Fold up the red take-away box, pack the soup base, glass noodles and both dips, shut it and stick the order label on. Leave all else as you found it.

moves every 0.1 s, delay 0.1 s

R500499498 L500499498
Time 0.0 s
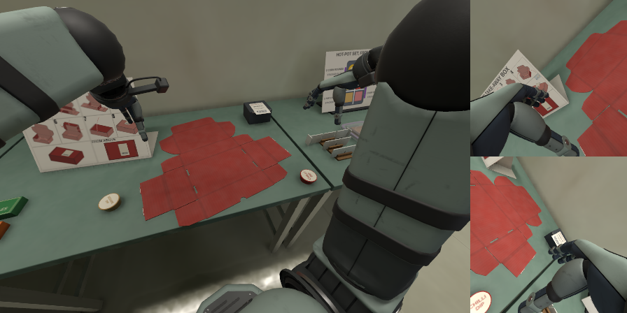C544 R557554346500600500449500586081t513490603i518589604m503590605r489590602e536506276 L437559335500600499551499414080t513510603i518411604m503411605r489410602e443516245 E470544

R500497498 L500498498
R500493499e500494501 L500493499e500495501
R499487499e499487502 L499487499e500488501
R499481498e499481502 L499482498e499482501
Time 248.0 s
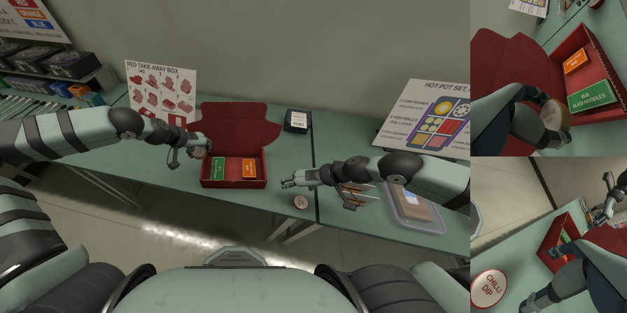C555 R554629306503598518401500517081t512491604i520585606m505587605r491534555e621556251 L467617336491598515414500449046t513493604i520435605m505434605r492464547e394547281 E500554

R520503482499502500500 L534507510500504499500
R510501490 L540510513500505500500
L546512515500505500500
L547513516501505500500e542510527
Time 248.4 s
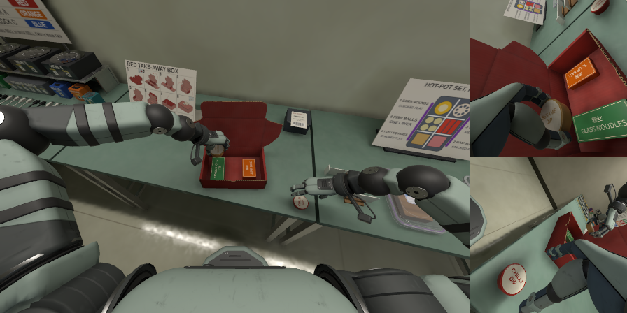C555 R560630301502598517402499519081t512491604i520585606m505587605r491534555e625579239 L484621342492599515411499455046t513493604i520435605m505434605r492464547e407546292 E500554

L538510513501505499500
L520504505
L504500500
hold
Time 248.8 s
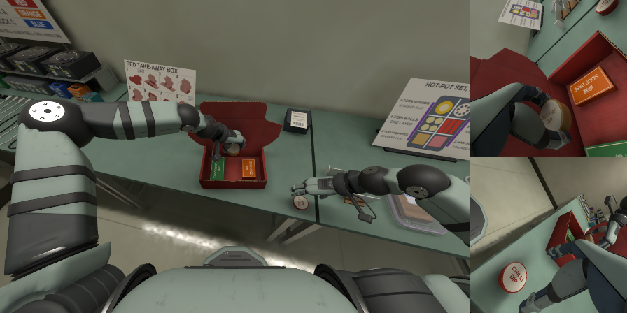C555 R560630300503599517402500519081t512491604i520585606m505587605r491534555e624578239 L497625346493599516409500460046t513493604i520435605m505434605r492464547e420549299 E500554

hold
hold
hold
L498499499
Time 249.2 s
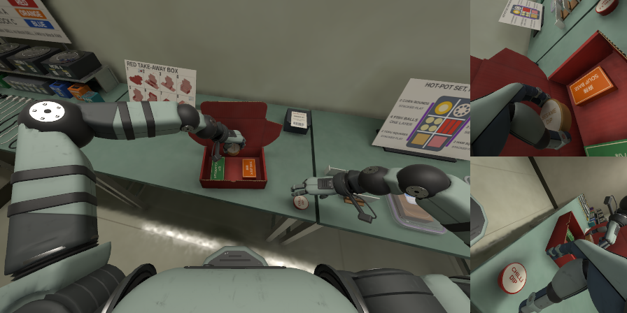C555 R561630301503599517402500519081t512491604i520585606m505587605r491534555e625578239 L497625346493599516409500460046t513493604i520435605m505434605r492464547e420549299 E500554

L497499499
Lt499479498m501511497r499499500
hold
hold
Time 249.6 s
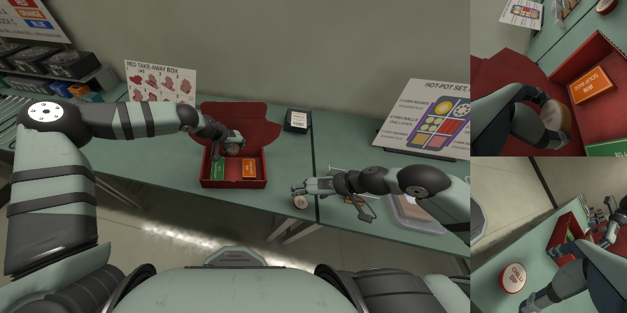C555 R561630301503599517402500519081t512491604i520585606m505587605r491534555e625578239 L496625346493599516409500460046t512493604i520435605m505434605r491464547e420549299 E500554

R501518500 L499516499
R501535502 L499532499t502479498
R501538501e500483508 L499539499
R500530500e500486510 L499536500
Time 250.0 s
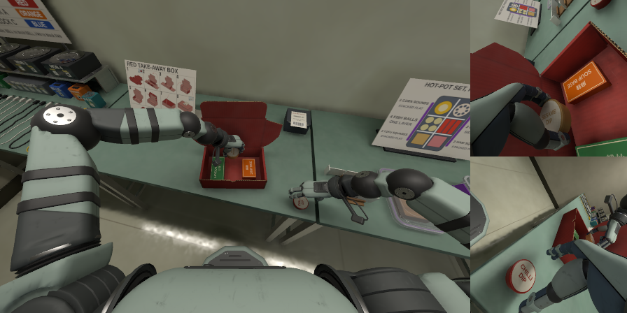C555 R561639302503599517402500519081t512491604i520585606m505587605r491534555e625576240 L496633346493599516409500460046t511493604i520435605m506434605r491464547e420553301 E500554

R499524499e499490512 L499530499
R499521498e498488513 L499525498
R500513498 L499521499t503478498
R500504499 L499518499
